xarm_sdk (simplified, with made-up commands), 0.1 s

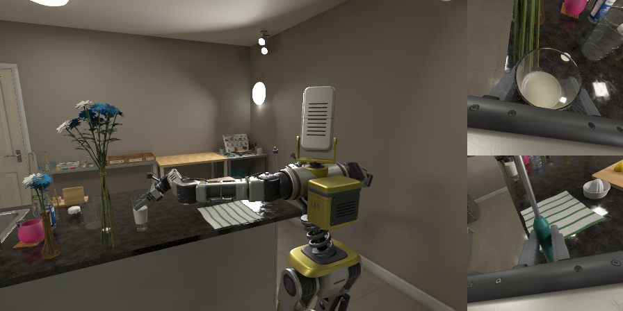R 431 -84 218, 29 88 -37, 95 -31 0, 19. L 465 674 171, 13 80 -58, 99 -16 0, 73. Base. Camera -737 710 608, 90 -40 -18, -41 -91 -1
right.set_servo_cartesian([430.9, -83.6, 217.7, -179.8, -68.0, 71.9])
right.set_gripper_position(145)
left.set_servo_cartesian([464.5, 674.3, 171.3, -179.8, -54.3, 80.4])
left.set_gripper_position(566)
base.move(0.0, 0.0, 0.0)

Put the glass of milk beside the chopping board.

right.set_servo_cartesian([430.3, -84.2, 217.9, -179.9, -68.1, 71.9])
right.set_gripper_position(0)
left.set_servo_cartesian([464.8, 637.6, 188.3, -179.8, -54.3, 74.4])
left.set_gripper_position(486)
